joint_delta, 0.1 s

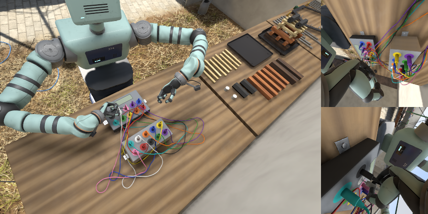R joints 81 67 -63 110 -50 70 6, 447 -44 893, 19 87 -45, -98 18 -7, 2, tips 15 28 90, 16 47 92, 6 38 53. L joints 88 81 -52 108 -60 58 -2, 564 116 1030, 63 -77 -10, 60 40 70, 11, tips 14 -23 90, 14 -56 92, 5 -37 62. Torso joints 121. Base. Camera 796 -108 1584, -35 33 -88, 47 87 14

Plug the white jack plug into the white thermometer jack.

R496498498497498500495498t501509496i502491495m500500500 L500500500500500500500501t500500500i500500500m500500500 B500500500
